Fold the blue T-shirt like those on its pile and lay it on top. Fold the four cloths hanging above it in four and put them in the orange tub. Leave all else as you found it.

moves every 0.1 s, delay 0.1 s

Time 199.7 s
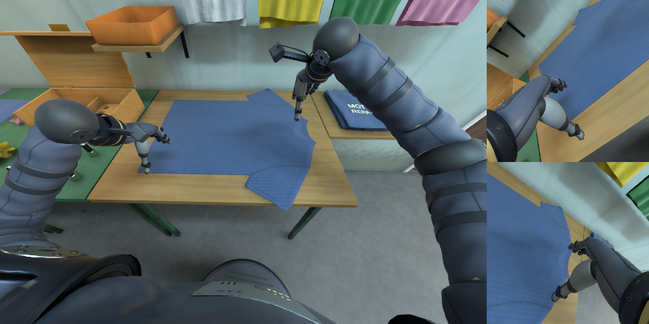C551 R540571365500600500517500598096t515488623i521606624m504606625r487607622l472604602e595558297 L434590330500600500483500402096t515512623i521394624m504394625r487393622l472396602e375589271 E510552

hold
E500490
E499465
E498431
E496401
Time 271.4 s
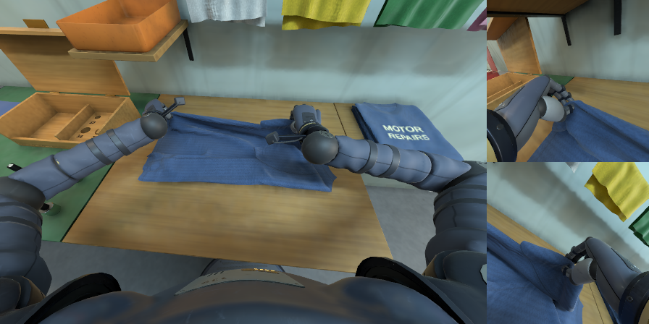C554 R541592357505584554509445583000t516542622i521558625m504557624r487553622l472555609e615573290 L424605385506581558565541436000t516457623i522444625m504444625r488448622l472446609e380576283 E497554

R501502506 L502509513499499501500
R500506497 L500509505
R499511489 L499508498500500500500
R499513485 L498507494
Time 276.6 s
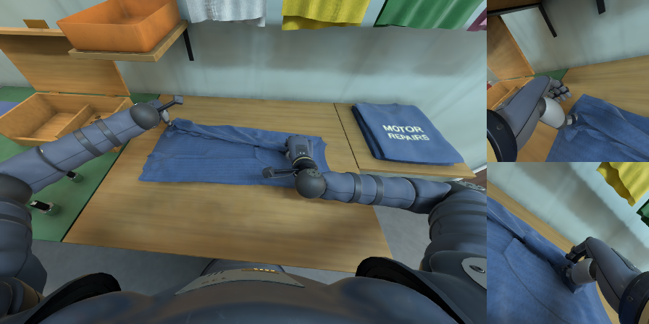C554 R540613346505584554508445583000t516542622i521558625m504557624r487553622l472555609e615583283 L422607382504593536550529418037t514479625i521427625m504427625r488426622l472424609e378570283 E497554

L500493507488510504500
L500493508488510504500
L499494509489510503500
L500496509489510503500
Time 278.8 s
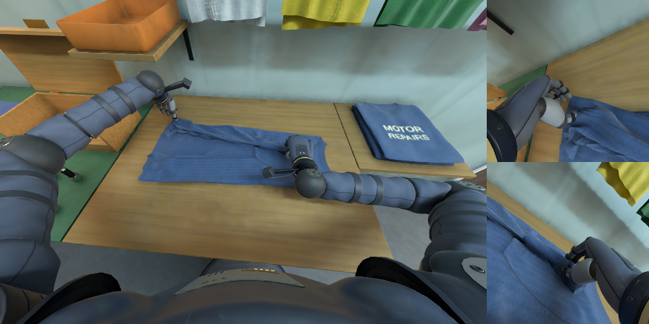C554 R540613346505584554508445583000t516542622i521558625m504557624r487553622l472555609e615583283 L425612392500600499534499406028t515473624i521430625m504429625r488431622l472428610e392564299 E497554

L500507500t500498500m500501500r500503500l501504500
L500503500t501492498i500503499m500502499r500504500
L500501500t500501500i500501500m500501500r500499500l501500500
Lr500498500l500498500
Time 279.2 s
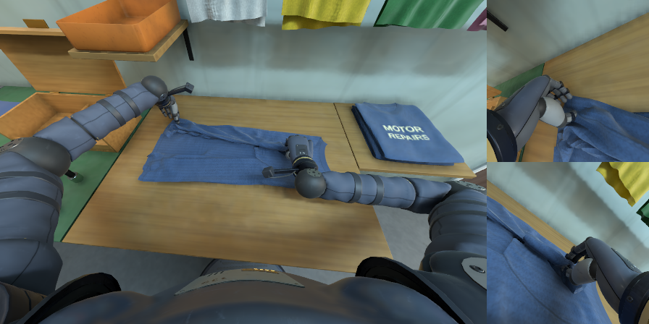C554 R540613346505584555508445583000t516542622i521558625m504557624r487553622l472555609e615583283 L426615393500600500534500406022t516469623i521432625m504432625r488434622l473432610e393565299 E497554

Li500499501
hold
L500500500
L500501500
L500503500
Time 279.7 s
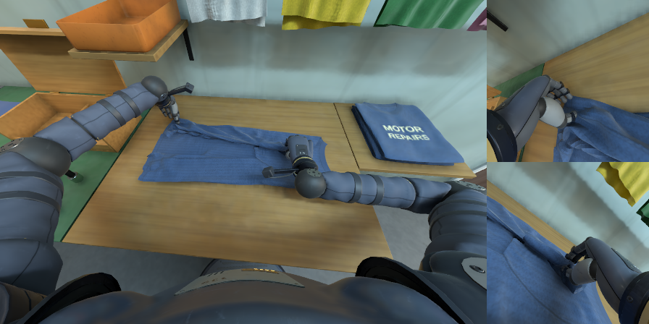C554 R540613346505584554508445583000t516542622i521558625m504557624r487553622l472555609e615583283 L426615393500600500534500406027t515474624i521432625m504432625r488431622l473430610e393565299 E497554

L500504500
L500504500
L500504500
L500504500
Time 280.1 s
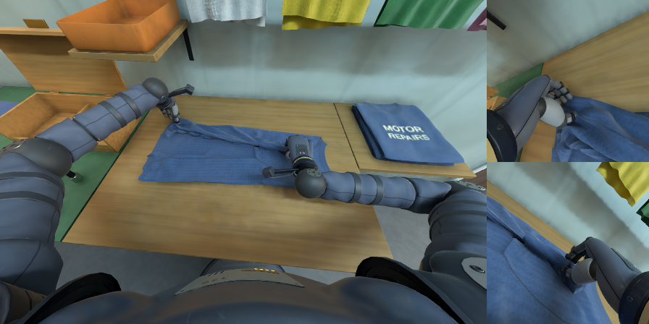C554 R540613346505584554508445583000t516542622i521558625m504557624r487553622l472555609e615583283 L426617393500600500534500406027t515474624i521432625m504432625r488431622l473430610e393566299 E497554

L500503500t500501500
L500503499
hold
Lm501499500
Lt500501501
hold
Lt500499500i500502500r500506500l500505500
Lt501493498i500505499m500502500l500506500
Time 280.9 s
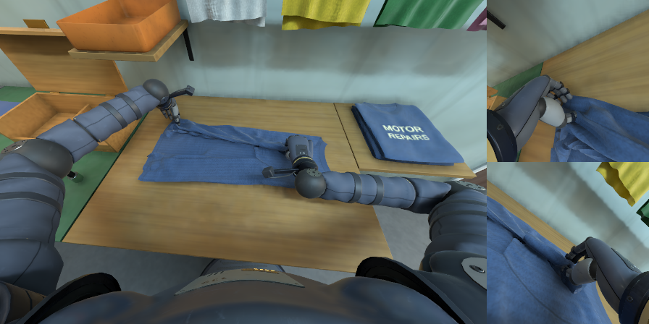C554 R540613346505584555508445583000t516542622i521558625m504557624r487553622l472555609e615583283 L426617393500600500534500406027t515474624i521432625m505432625r488431622l473430610e393566299 E497554

L501503499t501487496i500508498m500504499r500506500
L501503498t501487496i500507498
Lt501491498m500503500l500502500
L500501498i500503499r500501500
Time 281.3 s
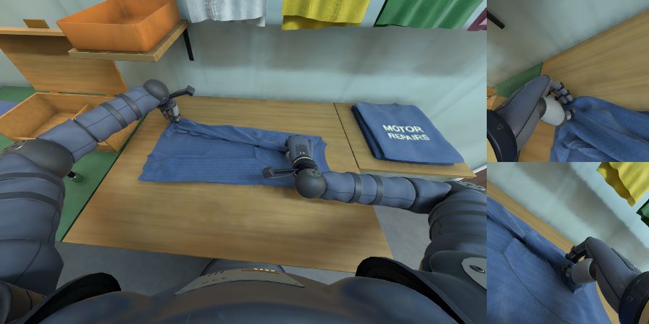C554 R540613346505584554508445583000t516542622i521558625m504557624r487553622l472555609e615583283 L426618392500600500534500406009t516462621i521439624m505436624r488438622l473435610e393567299 E497554

L500501498m500501500l500502500
L500501498t500498500i500503500m500502500r500502500l500502500
L500501498
L500501498t500497499i499503500r500502500l500502500
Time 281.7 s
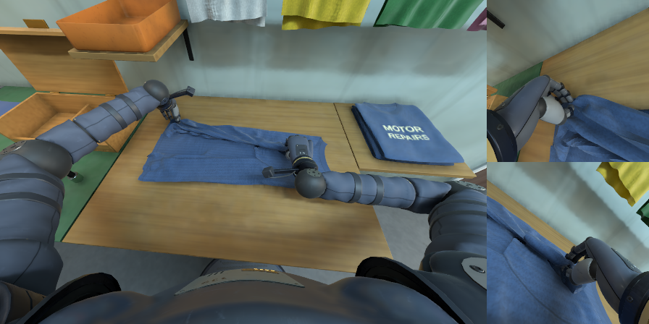C554 R540613346505584555508445583000t516542622i521558625m504557624r487553622l472555609e615583283 L426618392500600500534500406005t516460621i521441624m505438624r488440622l472438610e392567299 E497554

Lt500497499i499504499m500502500r500502500l500502500
L501501499t500496499r500502500
L501501498
Lm500501500r500501500l500501500
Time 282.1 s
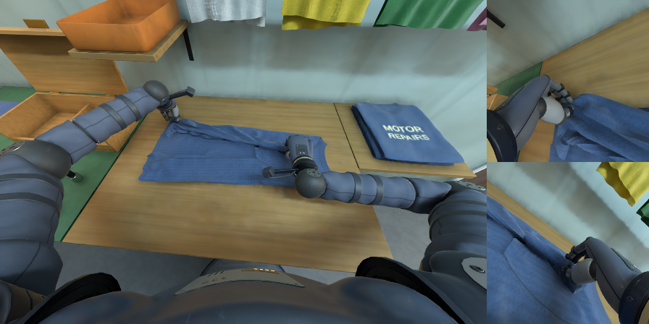C554 R540613346505584555508445583000t516542622i521558625m504557624r487553622l472555609e615583283 L426618391500600500534500406003t516459621i520442624m505440624r488442622l472440610e392567298 E497554

L500501499i500504499r500501500
Lm500502500l500501500
Lr500501500
Lt501496499i500504499l500501500
Lr500501500
Ll500501500
Lt500495499i500505499m500502500r500501500
hold
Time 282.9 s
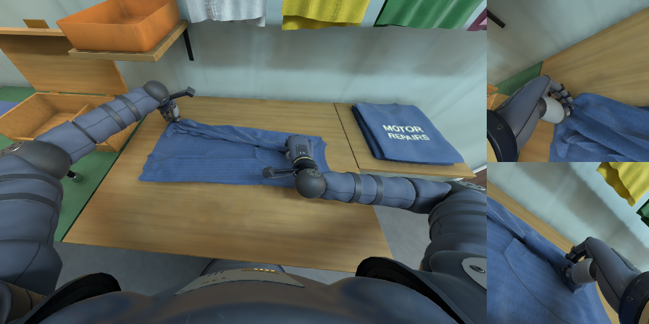C554 R540613346505584555508445583000t516542622i521558625m504557624r487553622l472555609e615583283 L426618391500600500534500406001t516458622i521443624m505442624r488444622l472442610e392567298 E497554

Ll500501500
Lt500494498i500506499m500502500r500502500l500502500
hold
Li500506498m500503499
Lt501493498i499506498r500501500l501501500
R500497502 L500501500501500500500m500503499
R500492504 L499498500502500500500
R501486508499500500500 L498494501504500499500t501492497r500501500l500501500
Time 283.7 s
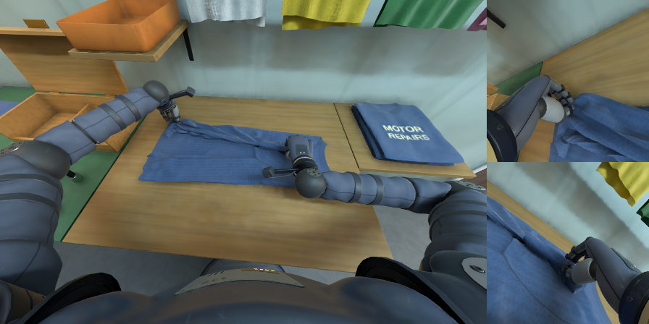C554 R540613346505584555508445583000t516542622i521558625m504557624r487553622l472555609e615583283 L426617391500600501534501406000t516458622i521443625m504443624r488447622l473445610e392567298 E497554

R501479512e501486509 L497490503506500499500i500507497
R501475515499500500500 L496487504508500499500m500503499
R502475517 L496487504508500499500
R502478520499500500500 L496488505508500499500
